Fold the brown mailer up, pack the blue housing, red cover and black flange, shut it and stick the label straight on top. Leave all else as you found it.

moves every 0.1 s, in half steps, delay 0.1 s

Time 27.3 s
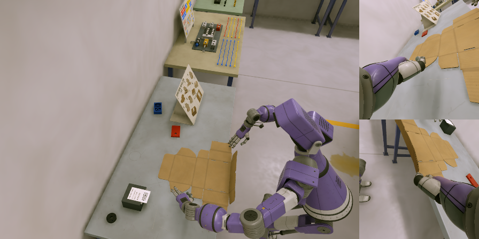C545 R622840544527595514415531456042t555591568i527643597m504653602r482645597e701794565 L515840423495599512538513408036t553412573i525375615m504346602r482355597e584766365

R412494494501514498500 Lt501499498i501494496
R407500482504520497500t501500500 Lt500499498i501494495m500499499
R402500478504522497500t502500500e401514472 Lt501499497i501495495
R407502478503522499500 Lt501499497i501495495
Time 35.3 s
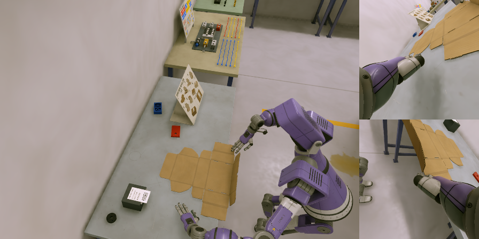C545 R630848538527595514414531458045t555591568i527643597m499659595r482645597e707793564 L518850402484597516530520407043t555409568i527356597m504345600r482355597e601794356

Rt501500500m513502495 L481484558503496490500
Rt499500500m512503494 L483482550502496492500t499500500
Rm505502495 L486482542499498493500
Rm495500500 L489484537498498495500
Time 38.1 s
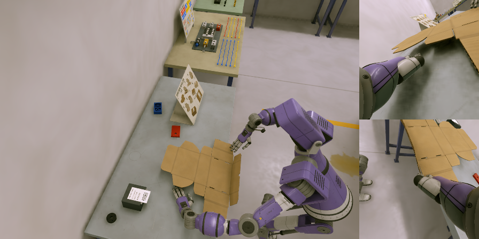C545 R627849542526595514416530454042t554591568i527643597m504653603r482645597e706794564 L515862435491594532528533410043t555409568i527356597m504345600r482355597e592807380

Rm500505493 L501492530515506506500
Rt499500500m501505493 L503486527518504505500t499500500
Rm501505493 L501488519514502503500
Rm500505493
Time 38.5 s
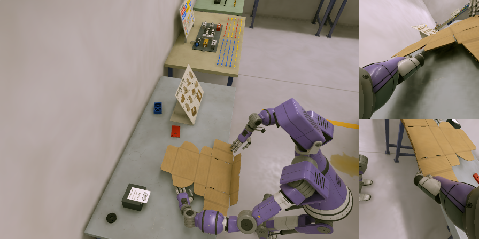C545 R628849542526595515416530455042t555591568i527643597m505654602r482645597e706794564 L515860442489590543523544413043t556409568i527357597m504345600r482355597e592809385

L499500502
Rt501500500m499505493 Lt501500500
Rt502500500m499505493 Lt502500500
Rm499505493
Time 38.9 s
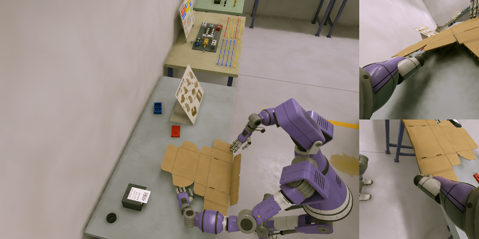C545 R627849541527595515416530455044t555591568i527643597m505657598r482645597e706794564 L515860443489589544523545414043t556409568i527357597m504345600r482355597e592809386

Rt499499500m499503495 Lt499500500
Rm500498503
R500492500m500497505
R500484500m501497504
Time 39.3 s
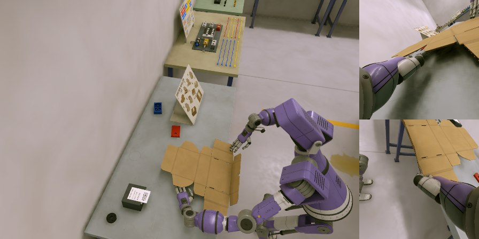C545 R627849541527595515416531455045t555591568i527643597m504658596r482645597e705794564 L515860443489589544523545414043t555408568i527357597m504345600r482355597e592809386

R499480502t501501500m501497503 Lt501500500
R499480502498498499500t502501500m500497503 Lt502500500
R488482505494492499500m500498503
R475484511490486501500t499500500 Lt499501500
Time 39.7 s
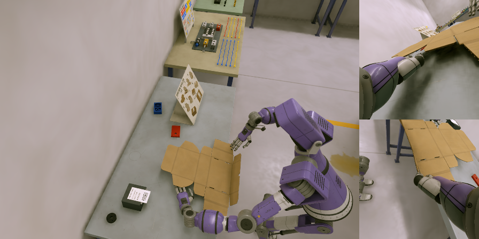C545 R627845542527595514417531453043t556591568i527643597m504654600r482645597e705793565 L515860443489589544523545414043t556409568i527357597m504345600r482355597e592809386

R462486515485478503500m500499501 Li501500499
R453486519480472503500
R445486517479470504500
R442488509478470506500t501500500 Lt501499500i500499500
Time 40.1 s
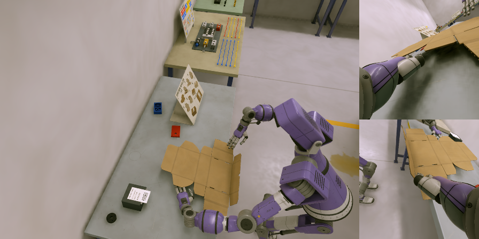C545 R618842545523597507427522436042t555591568i527643597m504653602r482645597e697796564 L515860443489589544523545414044t555409568i527357596m504345600r482355597e592809386

R441494490478472506500t502500500 Lt502499500i499502503
R440500471479472504500 Lt501499500i498503504
R442510447481474505500t499500500 Lt499500500i498502503
R446516424481478505500 Li498499500
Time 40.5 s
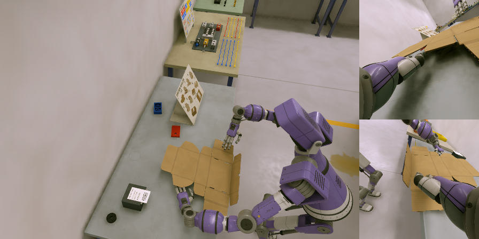C545 R605841541519598495442507419042t556591568i527643597m504653602r482645597e682801561 L515860443489589544523545414042t557408568i526359599m504345600r482355597e592809386

R451520411483482506500 Li499497497
R450522406483484506500 Li501496494m500499499
R452526409483484506500t501500500 Lt501500500i502496495m501496494
R458528419485486506500t502500500 Lt502500500i503496494m501498497
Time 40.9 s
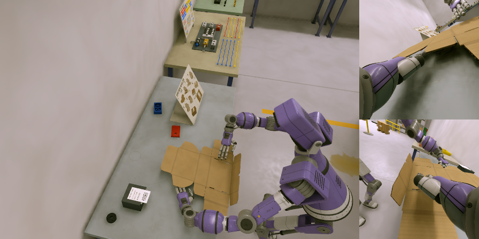C545 R594846521517597484454493411042t555591568i527643597m504653602r482645597e668807553 L515860443489589544523545414043t555409568i525356597m504344600r482355597e592809386

R470538442491490504500 Lt501500500i504496494m500500499
R483548472496494503500t499500500 Lt499500500i503496494
R496550495 Li502496494
R503550506 Li500496494
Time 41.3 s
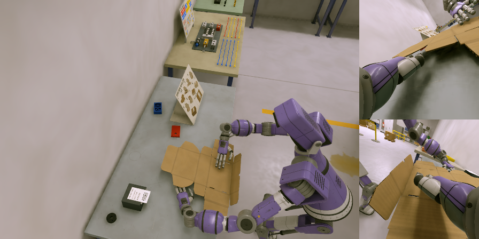C545 R588854511516596479461487409042t555591568i527643597m504653602r482645597e660812544 L515860442489589544523545414044t556409568i529353593m504346602r482355597e592809386

R507552513r500498502 Li497496494m500497496
R508552514t501500500m500498502r500494507 Lt501500500i495496493
R509540512t502500500m499493508r499488513 Lt502500500i495497494
Rm497490512r497489514 Lt501500500i497498496
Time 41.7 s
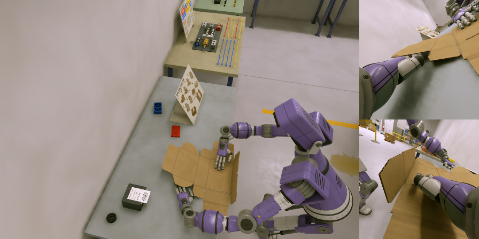C545 R588862512513596476461482409046t555591568i528645595m506660593r484652588e660814542 L515860442489589544523545414046t556409568i525351589m504345601r482355597e592809386

Rt499500500i498497505m495489513r495489514 Lt499500499i501497495
Ri498495507m494489514r494488514 Li506497495
Ri498493509m494488514r494488514 Li509497494
R507522508510502490500r494488514 Li511499496
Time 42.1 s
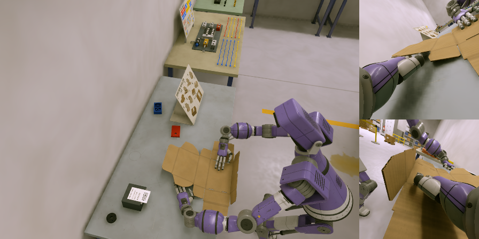C545 R588862512511596474462480410046t555591568i526645596m504659594r481651589e661815542 L515860442489589544523545414046t555409568i526350589m504345601r482355597e592809386

Rt501500500i500499501m496488514r495488514 Lt501500501i510500498
Rt502500501i502503496m497488514r496488514 L502498501t502500501
Rt501500500i503504494m498488514r497488514 L506488497489502499500t501500501i500497496
Rt499499500i504504494r498489514 L511474492480504496500t499500500i493495493e500478459
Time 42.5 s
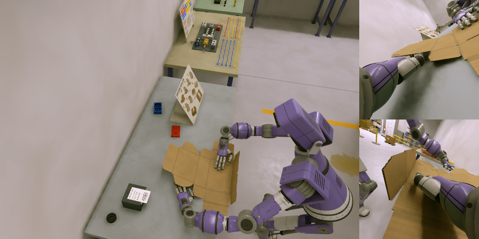C545 R588862512511596474463480409046t556591568i527646594m503659595r481651589e661815542 L515859442490590543523544413045t557409568i534353592m504345601r482355597e592809386

Ri501502497m499488514r499489514e499494506 L514458492480508496500i488495493
Ri499500500m500488514 L513446493486512497500i488497494
Ri498498502m500488514r500489514 L514438496488518498500i490500499
Rt501501500i499498502r499489514 L515432497488524498500t501500500i498504505m500499498
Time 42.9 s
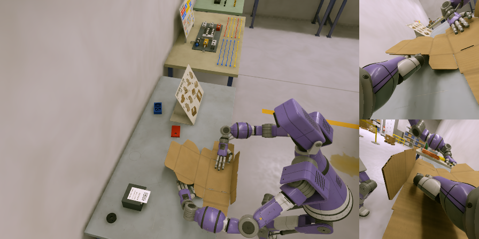C545 R588862512511596474462480410047t555591568i528647593m505659594r482652588e661814543 L519850440495595530518530406046t555409568i520350588m504345601r482355597e591804378

Rt502501500 L516438495489524499500t502500500i508510513
Ri500504494m498488514r497489514 L518444496489524499500t501500500i511511513
Rt499500500i499504494m497488514 L523454497491526500500t499500500i511511512m500497496
Ri498504494m496488514r496489514 L527456497493528501500i511506505
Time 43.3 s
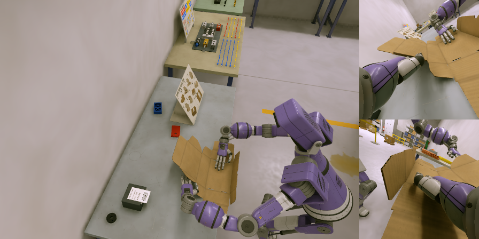C545 R588862512511596474462480410046t557591568i527646594m505659595r483652589e661814543 L523837438500598522501522402039t557409568i524362603m504347603r482355597e587797376

Ri500503496r495489514 L530462496493526501500i512497497
Ri501501499m495488514r494488514 L531466494494524499500i510489488
Rt501500500i501499501 L537472495496524500500t501500500i503488488
Rt502500500i500497503 L541474496497522501500t504500501i495492492
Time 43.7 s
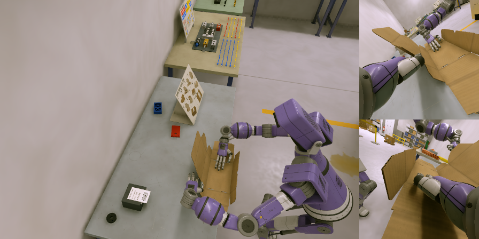C545 R588862512511596474462480410047t555591568i527648591m504659595r481651589e661814543 L530829436503599517483517403040t556409568i533362603m504345601r482355597e586793375

Ri500497504m497488514 L544478495497520501500t502499501i489495494
Rt499500500i500497503m498488514r497488514 L542486494498518499500t501498501i489495493e509488475
R508522507m499488514 L546494491498514499500i492496493e515490469
Ri500497503m500488514r499489514 L554500489498512499500t498500499i501496494
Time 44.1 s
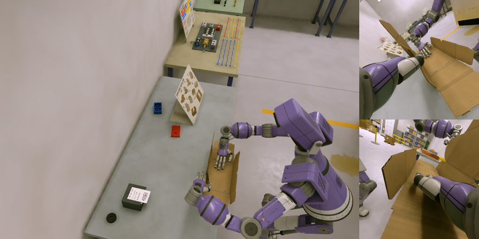C545 R588862512511596474462479410045t556591568i527645595m503659595r481651589e661814543 L539825435504599514469515406042t559408570i518356595m504345601r482355597e588791370

Ri500497504m501488514r500489514 L556506490498508499500i511498497
Rt501500500i499496505m501488514 L551512490t499501499i512500500
Rt502500500i499495506m501488514r500489514 L554520489t502501500i512502504
Ri498495506 L557526488i511505507
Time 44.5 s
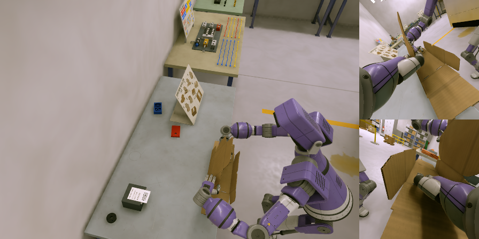C545 R588862513511596474462479410045t555591568i528644596m505659595r482651589e661814543 L551827432505599513466513407044t559408569i524354593m504345601r482355597e593790361

Rt499500499i497495506m500488514r499489514 L557528488501504498500i511505506
Ri496495506m499488514r498489514 L551530490t499499500i510508508
Ri495495506m498488514r497489514 L531520494t499498501i507503503
Ri495496503m497488514r496490513 L508506498t499497501i503496495
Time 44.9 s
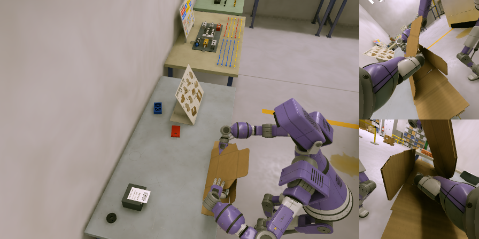C545 R588862512511596473461479410044t555591567i527643598m505658596r482650590e661814543 L563833430505599513465514407042t561409569i530358599m504345601r482355597e601787352

Rt501500501i495502498 L474488502
Rt502500501i496505494 L440472505t499500499i495495494
Rt501500501i498505494m498488514r497493509 L418466507500498500500t502502498i492495493
Rt499500500i501504494m499488514r498494508 L413468504t505503498i490496493
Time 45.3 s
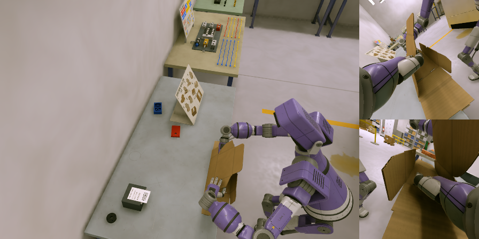C545 R588862512510596473462479410046t556591568i523646594m504658597r481650591e661814543 L555829430506599513465515408043t561407570i528353593m504345601r482355597e598789356

Ri503500500m499489513r498495507 L422478500499496502500t501501499i493496493
Ri503500500m499491511 L435492498500494500500t497500500i500497494
Ri502500501m499491511 L440506492497490501500t496499501i509498496
Rt501500500m498490512r497493510 L437514486496484503500i512500500
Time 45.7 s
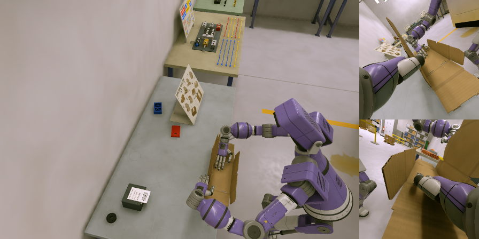C545 R588862513511596474462480410046t555591568i526646594m505659595r482652589e661814543 L540826430506599514469515406047t562409569i521349587m504345600r482355597e590791366

Rt502500500i501499501m498489513r497491512 L440526476495478502500i512502502
Rt501500500i500497503m497488514r497489514 L445540467492472502500i504503504e496496503
Rt499500500i500497504 L462542470487470502500i497503504
Ri500495505m497488514r496489514 L477538476487472499500
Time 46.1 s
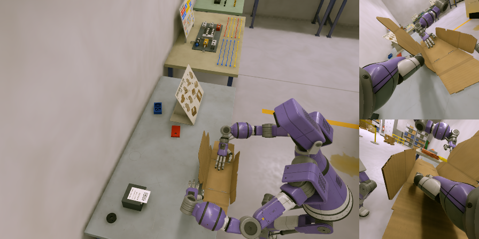C545 R588862513511596474462480410046t556591568i527645595m505659595r482652589e661814543 L528832424503599510486510402044t560408569i532354594m504345600r482355597e587790371

Ri500494507m497488514r496489514 L494536483485472498500i496498498
Ri501494507m497488514 L508530490484470496500m500499499
Rt501500500i501493507m497488514r496489514 L518524496482470492500i499498498
Rt502500500m497488514 L522522501483472490500
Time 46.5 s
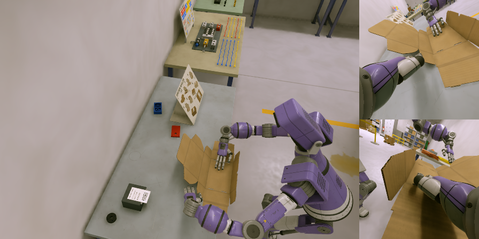C545 R588862512511596473462479410044t555592568i527643597m504658596r482650590e661814543 L527839420505600499508499400044t560408569i527354594m504345600r482355597e590791367

Rt501500500i501496504m497488514 L529528505484476491500i500501501
Rt499499500i500496504m497487514 L534530505488480493500i500502502m500501500
Ri500497503r497490512 L541538504491488495500
Ri499498503 L544540504i500501502m500502502
